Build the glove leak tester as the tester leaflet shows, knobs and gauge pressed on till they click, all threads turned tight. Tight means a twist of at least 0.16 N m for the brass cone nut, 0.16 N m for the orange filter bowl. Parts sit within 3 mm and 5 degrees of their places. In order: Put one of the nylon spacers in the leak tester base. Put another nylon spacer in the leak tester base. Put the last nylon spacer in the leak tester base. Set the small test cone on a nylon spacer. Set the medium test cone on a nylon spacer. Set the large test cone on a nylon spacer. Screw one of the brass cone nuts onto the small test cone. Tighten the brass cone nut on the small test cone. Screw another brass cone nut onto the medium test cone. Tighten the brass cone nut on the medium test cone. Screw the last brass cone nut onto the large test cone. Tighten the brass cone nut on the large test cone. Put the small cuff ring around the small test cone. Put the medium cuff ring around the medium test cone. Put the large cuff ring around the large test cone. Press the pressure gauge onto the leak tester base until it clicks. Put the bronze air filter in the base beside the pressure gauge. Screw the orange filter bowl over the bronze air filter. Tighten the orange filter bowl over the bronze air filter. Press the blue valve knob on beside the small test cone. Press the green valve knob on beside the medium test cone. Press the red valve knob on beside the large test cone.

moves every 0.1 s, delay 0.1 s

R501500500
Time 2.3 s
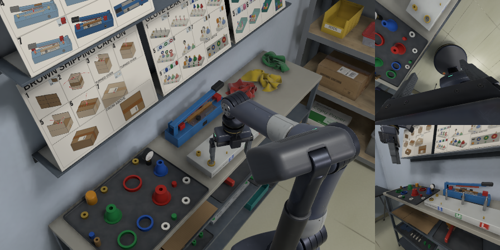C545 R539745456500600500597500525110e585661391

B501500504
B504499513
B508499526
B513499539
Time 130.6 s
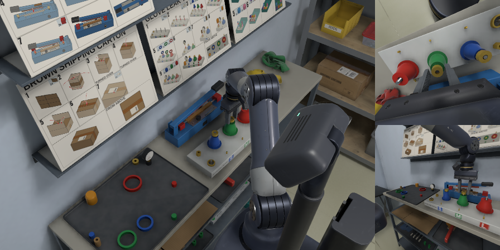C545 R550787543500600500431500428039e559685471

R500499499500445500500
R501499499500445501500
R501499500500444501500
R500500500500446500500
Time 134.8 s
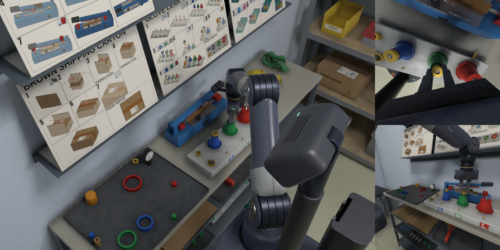C545 R550787543499600500510500600025e560685471

R501499498500555500500
R501499498500555500500
R501499498499555499500
R501499498499554499500
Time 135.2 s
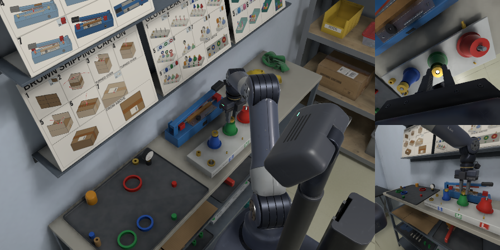C545 R550787543500600500581500558025e560685471

R501499498500555500500
R501499498500556500500
R500499498499555500500
R500499498500555500500
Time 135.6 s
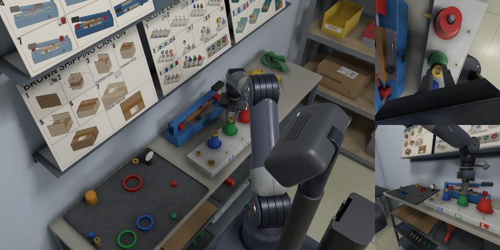C545 R550787543500600500595500469025e560685471

R500499498500555500500
R500499498499554500500
R500499498499554500500
R500499498500555500500
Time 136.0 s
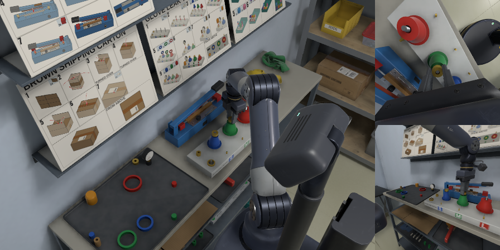C545 R550787543500600500541500409025e560685471

R500499498500555500500
R499499499499554500500
R499499499499555500500
R499499499500556500500
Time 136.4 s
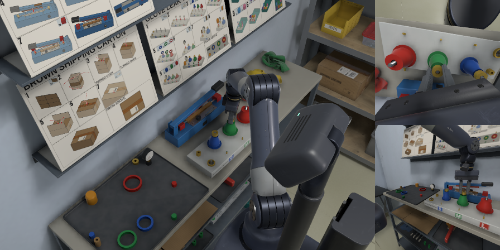C545 R550787543500600500461500408025e560685471

R500499499500554500500
R500499499500546500500
R500499499500535500500
R500499499500520500500
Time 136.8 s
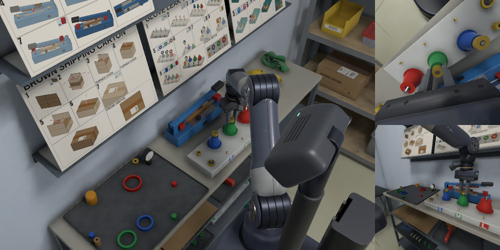C545 R550787543500600500409500458025e560685471

R500499500500507500514
hold
hold
hold
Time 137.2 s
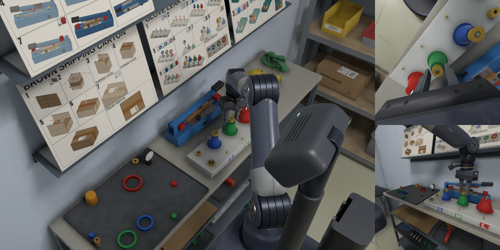C545 R550787543500600500405500469039e559685471

R500500499500497500500
R500500499500486500500
R500499499500473500500
R500499499500459500500
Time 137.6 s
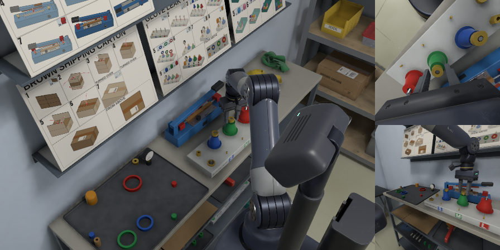C545 R550787543500600500408500460039e559686471

R500499499500449500500
R501499499500446500500
R501499499500445500500
R500500499500445500500
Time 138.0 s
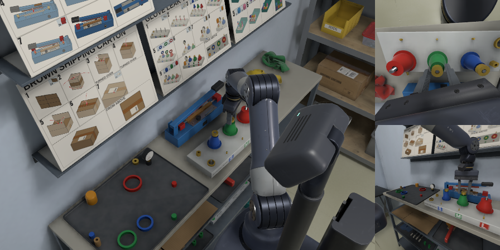C545 R550787543500600500466500406039e559685471

R500500499500445501500
R500499500500445501500
R501499500500445500500
R500500499500445500500
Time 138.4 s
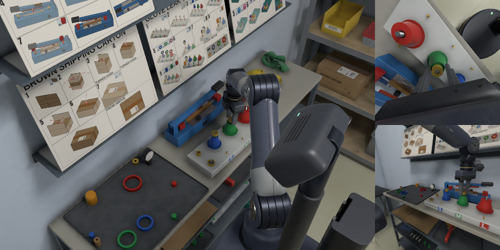C545 R550787543500600500547500412039e560685471

R500500499500446500500
R500499499500445500500
R500499499500444500500
R500499499500445500500
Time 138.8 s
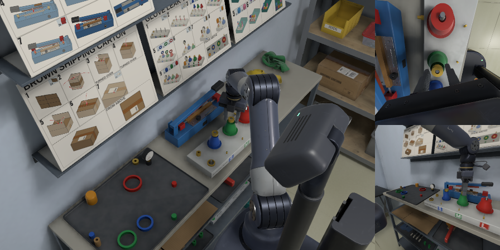C545 R550787543500600500597500475039e560685471

R501499499500445500500
R501499499500444500500
R500500500500445500500
R500500500500445500500
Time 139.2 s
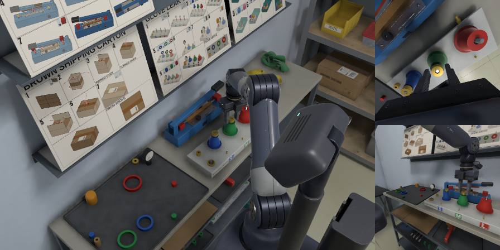C545 R550787543500600500589500546039e560685471

R500499499500445500500
R500499499500445500500
R500499499500445500500
R500500499500445500500
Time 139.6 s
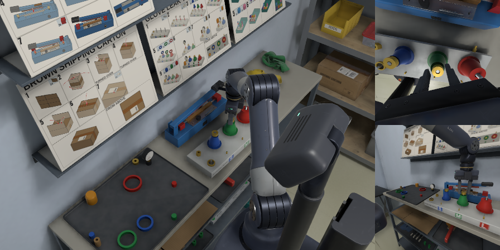C545 R550787543500600500526500597039e559685471

R501499499500445500500
R501499499500444501500
R500499500500446501500
R500500500500454500500
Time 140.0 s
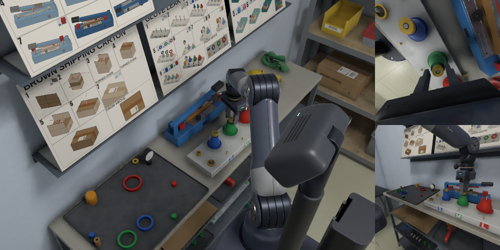C545 R550787543500600500438500578039e560685471

R500500499500465500500
R500499499500481500500
hold
hold
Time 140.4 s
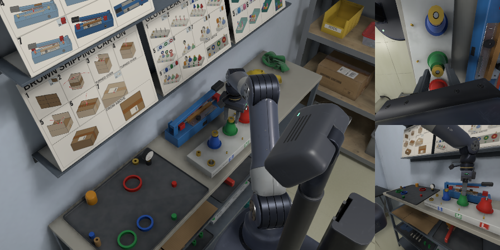C545 R550787543500600500411500545039e559686471

R500499499500500500477
hold
hold
hold
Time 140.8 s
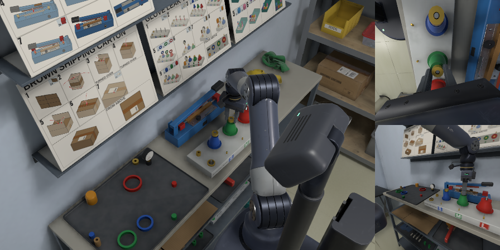C545 R550787543500600499410500545026e559686471

hold
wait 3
R501500500501514500500
R501500500501529500500
R501500499500541500500
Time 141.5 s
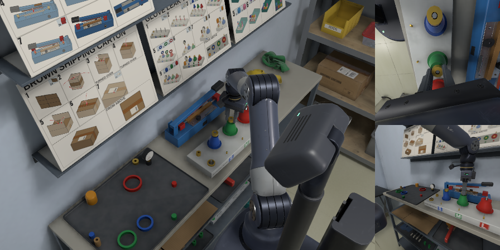C545 R550787543500600500415500552025e559686471

R501500499500550500500
R501500499500554500500
R501500499500555499500
R501500499500556499500
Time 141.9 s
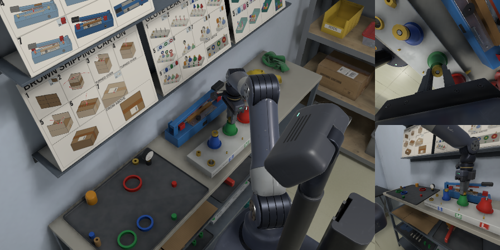C545 R550787543500600500469500595025e560686471

R501500499500555500500
R501500499500555499500
R501500499500555499500
R501500498500556500500
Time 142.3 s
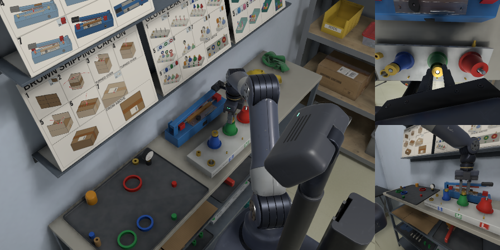C545 R550787543500600500549500587025e559686471

R501500498500556500500
R501500498500556500500
R501500498499554500500
R501500498499555500500
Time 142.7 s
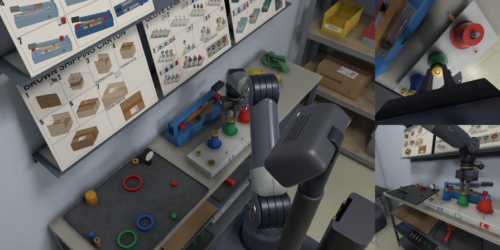C545 R550787543500600500595500531025e560685471

R500500498500555500500
R500500498500555500500
R500500498499554500500
R500500498499555500500
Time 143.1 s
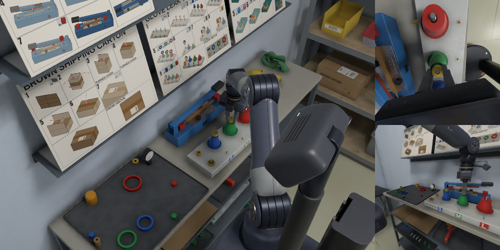C545 R550787543500600501587500450025e560685471

R500500498500555500500
R500500498500554500500
R500500498499554500500
R500500499499556500500
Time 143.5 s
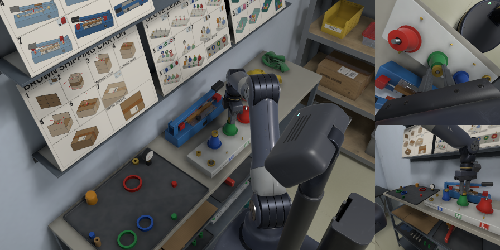C545 R550787543500600501512501401025e560685471

R500500499500556500500
R500500499500555500500
R500500499499553500500
R500500499499546500500
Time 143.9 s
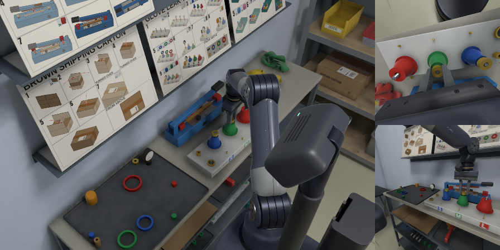C545 R550787543500600500434500425025e560685471

R500500499500535500500
R500500499500520500500
R500500499499507500514
hold
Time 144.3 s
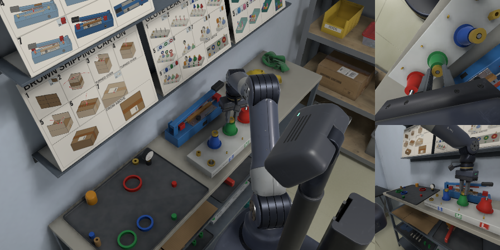C545 R550788543500600500406500466025e560685471

hold
R500499500
R500499500501498500500
R500499499501486500500
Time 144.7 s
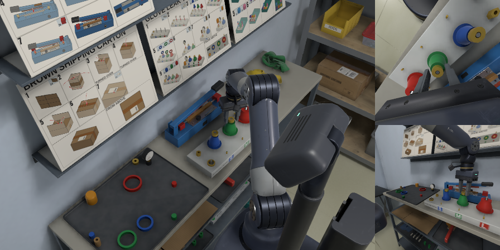C545 R550788543500600499405500469039e559686471

R500499499500472500500
R500499500500460500500
R501499500500449500500
R501499499500446500500
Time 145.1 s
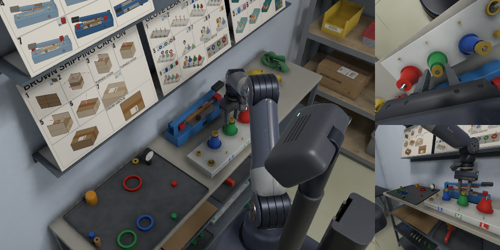C545 R550788543500600500418500442039e559686471

R500500499500445500500
R500500499500444501500
R500499499500444501500
R501499499500445500500
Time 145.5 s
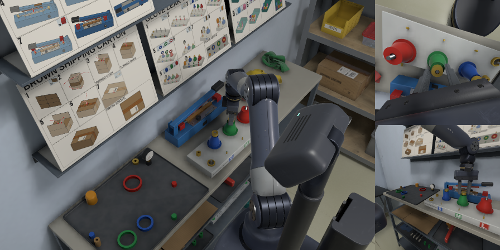C545 R550788543500600500496500400039e559686471

R500499499500446500500
R500500499500446500500
R500500500500445500500
R500499500500445500500
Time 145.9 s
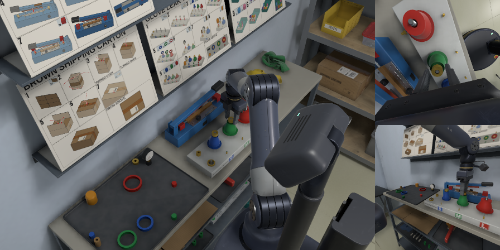C545 R550788543500600500571500430039e559686471

R500499499500445500500
R500499499500446500500
R500500499500444500500
R501500499500444500500
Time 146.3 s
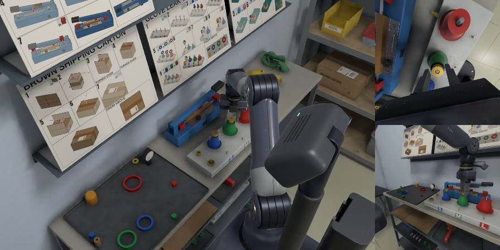C545 R550788543500600500600500495039e559686471

R501499499500445500500
R500499499500445500500
R500499499500445500500
R500500500500445500500
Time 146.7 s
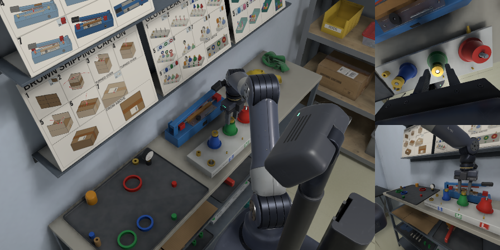C545 R550788543500600500562500578039e559685471

R501500500500446500500
R500499499500445500500
R500499499500446500500
R500499499500445500500
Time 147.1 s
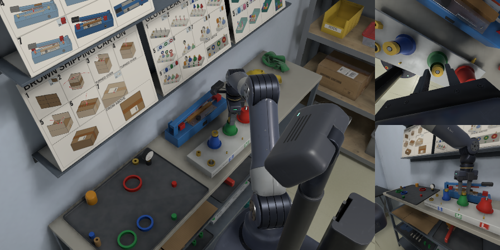C545 R550788543500600500484500599039e559686471

R501500499500447500500
R500499499500454500500
R500499499500466500500
R500499500500481500500
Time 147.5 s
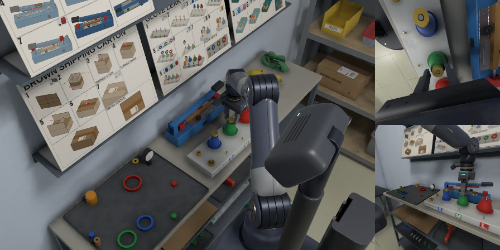C545 R550788543500600500424500565039e559686471

R501500500500493500500
hold
R500499499500500501477
hold
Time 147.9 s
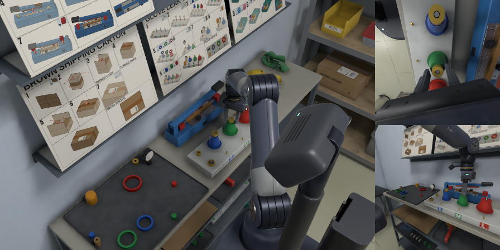C545 R550788543500600500410500544039e559686471

R500499499500501500500
hold
hold
hold
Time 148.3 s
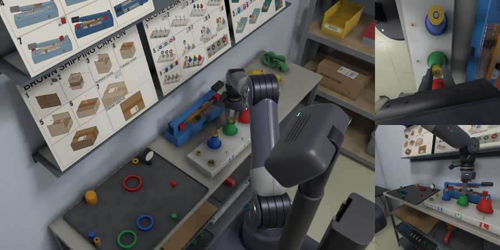C545 R550788543500600500411500545025e560686471

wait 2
R500500499500512500500
R500500499500527500500
R501500499500540500500
R501500499500549499500
